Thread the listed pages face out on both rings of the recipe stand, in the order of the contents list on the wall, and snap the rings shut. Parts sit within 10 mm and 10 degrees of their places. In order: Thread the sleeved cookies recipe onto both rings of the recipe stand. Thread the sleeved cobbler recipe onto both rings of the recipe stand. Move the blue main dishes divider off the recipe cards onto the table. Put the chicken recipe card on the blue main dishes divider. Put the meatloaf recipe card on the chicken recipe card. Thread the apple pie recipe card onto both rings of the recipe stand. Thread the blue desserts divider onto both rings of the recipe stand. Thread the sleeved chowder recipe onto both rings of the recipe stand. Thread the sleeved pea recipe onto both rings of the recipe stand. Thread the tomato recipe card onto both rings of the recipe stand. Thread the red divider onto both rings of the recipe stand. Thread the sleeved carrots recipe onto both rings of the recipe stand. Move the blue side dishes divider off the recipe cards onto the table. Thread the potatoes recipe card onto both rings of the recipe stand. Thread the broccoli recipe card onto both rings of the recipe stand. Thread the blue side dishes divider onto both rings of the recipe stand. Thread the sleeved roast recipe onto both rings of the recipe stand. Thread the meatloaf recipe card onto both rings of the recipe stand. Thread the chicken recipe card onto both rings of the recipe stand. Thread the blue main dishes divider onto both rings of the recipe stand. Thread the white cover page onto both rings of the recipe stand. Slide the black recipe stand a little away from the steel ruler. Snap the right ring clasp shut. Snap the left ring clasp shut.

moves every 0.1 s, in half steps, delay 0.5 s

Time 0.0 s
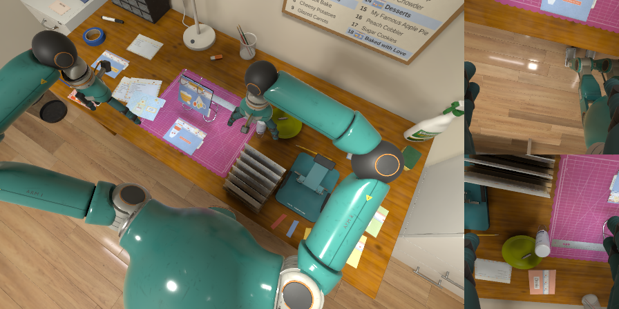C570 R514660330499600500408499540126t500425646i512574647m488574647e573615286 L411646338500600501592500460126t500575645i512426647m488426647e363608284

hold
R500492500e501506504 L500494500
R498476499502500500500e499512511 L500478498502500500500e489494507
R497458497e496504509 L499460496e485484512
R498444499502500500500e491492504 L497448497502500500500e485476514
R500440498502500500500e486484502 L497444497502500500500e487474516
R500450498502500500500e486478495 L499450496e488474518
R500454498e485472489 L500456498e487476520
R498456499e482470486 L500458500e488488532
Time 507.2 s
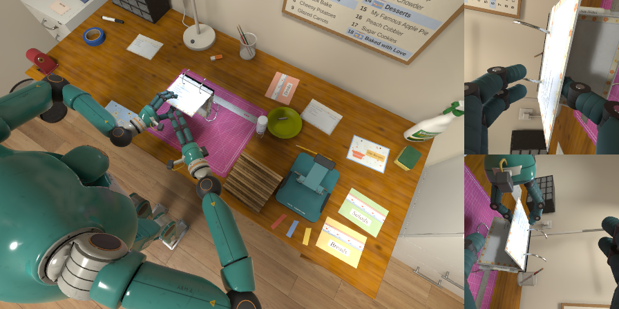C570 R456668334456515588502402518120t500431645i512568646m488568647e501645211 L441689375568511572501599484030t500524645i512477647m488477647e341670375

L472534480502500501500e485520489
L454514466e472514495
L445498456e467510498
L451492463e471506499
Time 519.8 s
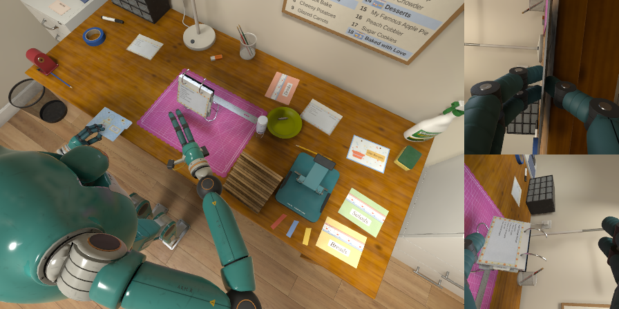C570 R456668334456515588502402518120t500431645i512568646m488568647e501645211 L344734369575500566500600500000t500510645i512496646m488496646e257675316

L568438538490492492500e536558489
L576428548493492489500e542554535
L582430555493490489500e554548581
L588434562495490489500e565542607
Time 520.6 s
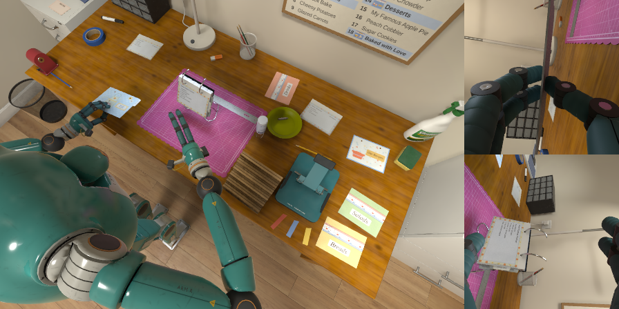C570 R456668334456515588502402518120t500431645i512568646m488568647e501645211 L368702381569507572504599486000t500509645i512496646m488496646e260679312

L602438558491504504500e597472620
L602434552484508510500e595448620
L604432543477512516500e597424620
L598434526471516524500e595400612
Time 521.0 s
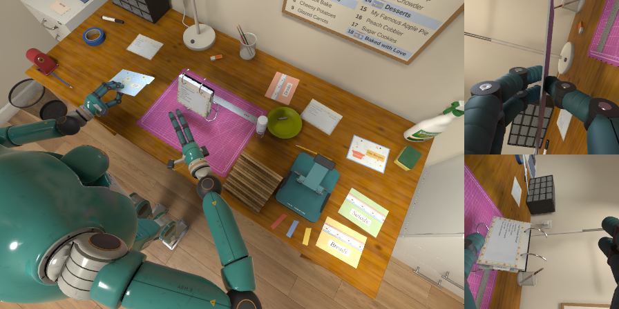C570 R456668334456515588502402518120t500431645i512568646m488568647e501645212 L387687394565505576512598483000t500509645i512496646m488496646e276687335

L588440512465518532500e593390596
L574446498459518535500
L565450487458518536500
L559456481458518536500
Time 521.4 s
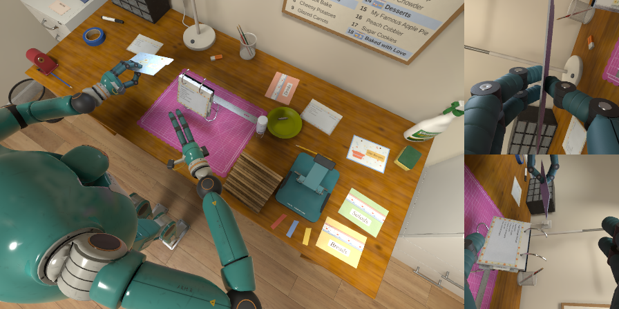C570 R456668334456515588503402518120t500431645i512568646m488568647e501645212 L409674407567512573510597476000t500509645i512496646m488496646e297683360

L559458481458516536500
L566456485457512534500
L574456489459510531500
L579470492463508526500
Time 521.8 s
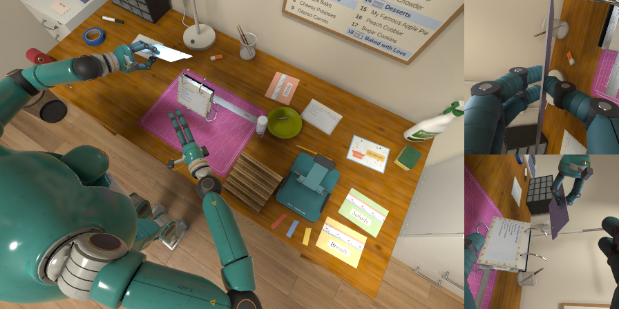C570 R456668334456515588502402518120t500431645i512568646m488568647e501645212 L428662410569543559486587454000t500509645i512496646m488496646e318661380

L579488494468504521500
L571508494475502517500
L557524489483500513500
L541532490487498507500m500512494
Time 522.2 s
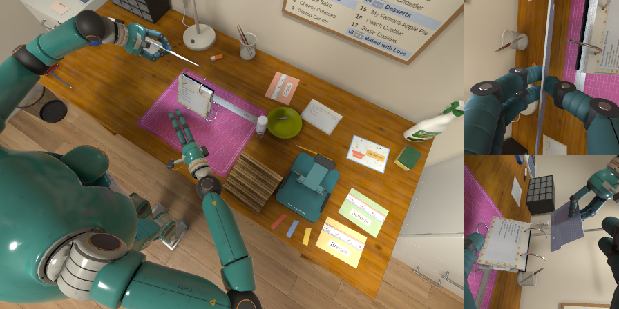C570 R456668334456515588502402518120t500431645i512568646m488568647e501645212 L441653406558574534460562433000t500509645i512496646m488496646e340642386

L529528491491498504500
L517516494
hold
L500500502500500500500
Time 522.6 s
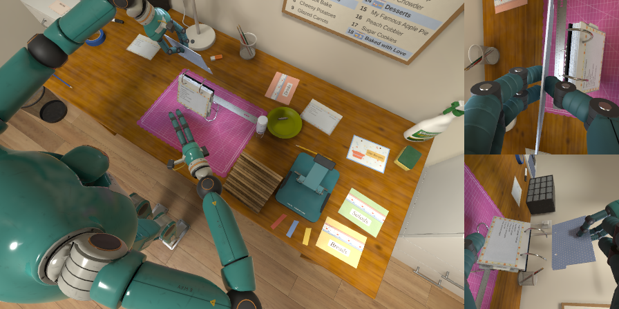C570 R456668334456515588503402518120t500431645i512568646m488568647e501645212 L457650403545588511447537423000t500509645i512496646m488496646e365629379

L499500502
hold
hold
L498500500498496500500
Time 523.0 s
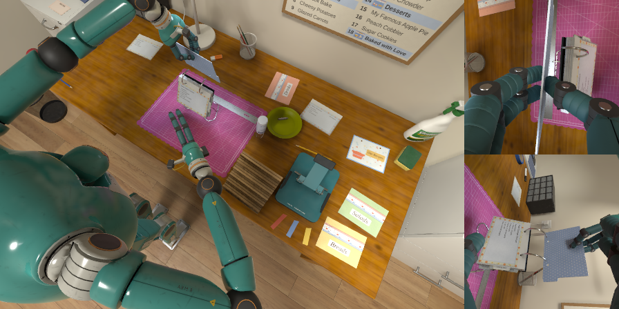C570 R456668334456515588502402518120t500431645i512568646m488568647e501645212 L464656400541591505446528421000t500509645i512496646m488496646e374628374

L498500499498492500500
L499500496497488503500
L499498494495484503500
L499498494494484501500
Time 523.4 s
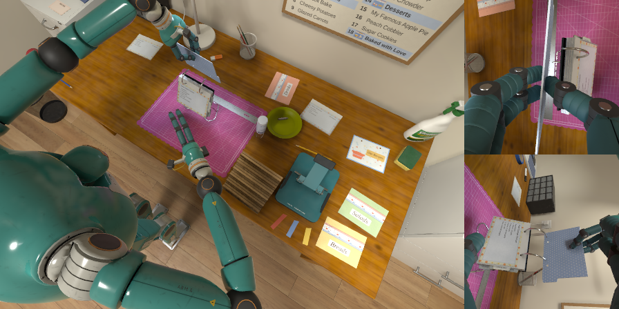C570 R456668334456515588502402518120t500431645i512568646m488568647e501645211 L464656400541591504446528421000t500509645i512496646m488496646e374628374

L497500495496488501500
hold
L500500500499498502500
hold
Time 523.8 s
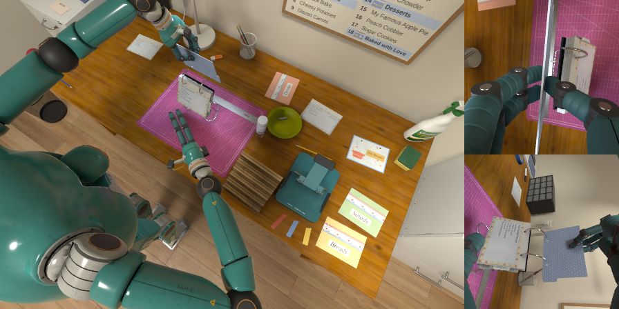C570 R456668334456515588502402518120t500431645i512568646m488568647e501645211 L464656400539592505451526417000t500509645i512496646m488496646e374628374

L502498500500500500500
L500498498
L487498489
L470500473
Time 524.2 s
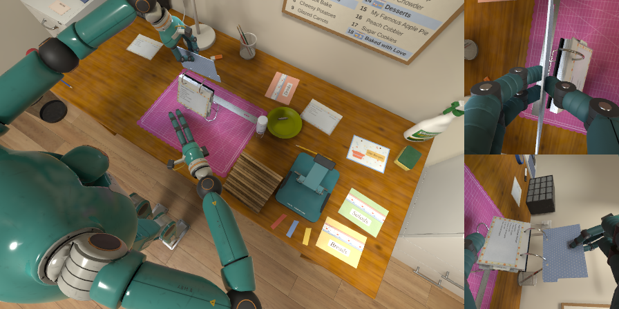C570 R456668334456515588502402518120t500431645i512568646m488568647e501645211 L463656399538592506457523413000t500509645i512496646m488496646e374628374

L463504468500504498500
L469510475499510494500i500510496
L481510484499510494500
hold
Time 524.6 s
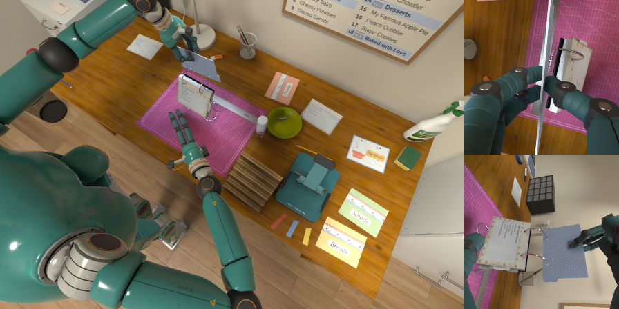C570 R456668334456515588502402518120t500431645i512568646m488568647e501645211 L463656399538592506457523413000t500509645i512496646m488496646e375628373

L500500498i500510495
hold
hold
L494504491509500496500e480506509
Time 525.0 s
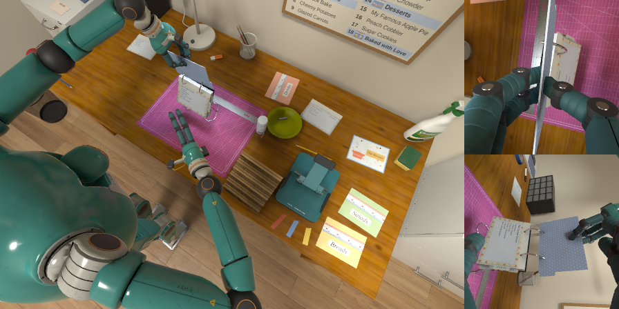C570 R456668334456515588502402518120t500431645i512568646m488568647e501645211 L456657393541591504455524414000t500506643i512499645m488499645e367634378

L486512477522502488500
L477518469529504484500
L475522467531506484500
L479524468533504483500
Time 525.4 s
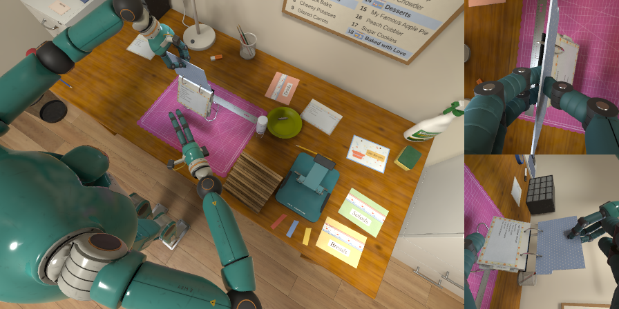C570 R456668334456515588502402518120t500431645i512568646m488568647e501645211 L456658393541591504454524415000t500506643i512499646m488499645e365635379

L479526468533504483500
L486520477522504488500
L494508491
hold
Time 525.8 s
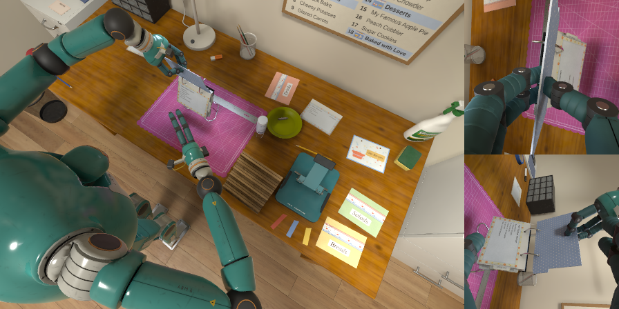C570 R456668334456515588502402518120t500431645i512568646m488568647e501645212 L453660388549585517455542421000t500506643i512499645m488499645e358640381

hold
L496510493509500494500t500490495i500508496m500509496
L490520486517500487500t500496498i500504498m500504498
L485532481525500483500t500501500i500499500m500499500
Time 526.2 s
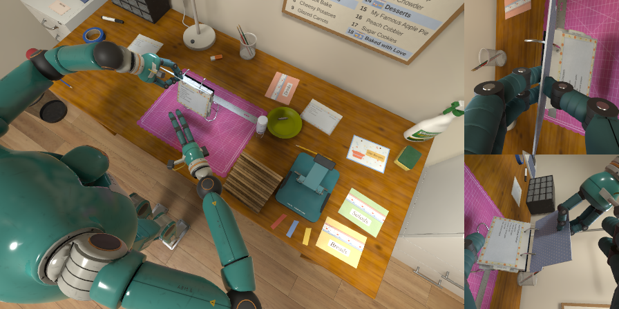C570 R456668334456515588502402518120t500431645i512568646m488568647e501645212 L450664383558575532459561432000t500506643i512499645m488499645e349647383

L483536482528498480500t500502500i500499500m500498500
L483542484531498477500t500502500i500498500m500498500
L486544485533500477500t500507501i500491500m500492500
L488544486533500477500t500516501i500483500m500483500
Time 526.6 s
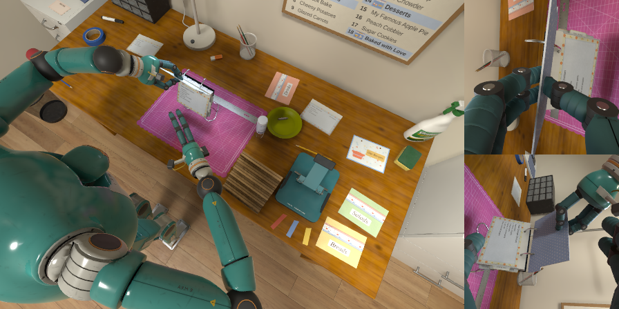C570 R456668334456515588502402518120t500431645i512568646m488568647e501645211 L449665382561572535461565435000t500506643i512499646m488499645e348649383

L491546490531500477500t500513501i500484500e464560472
L494552493531500476500e465560468
L496558501533498475500m500495500e467562461
L500568506532498479500e473562458
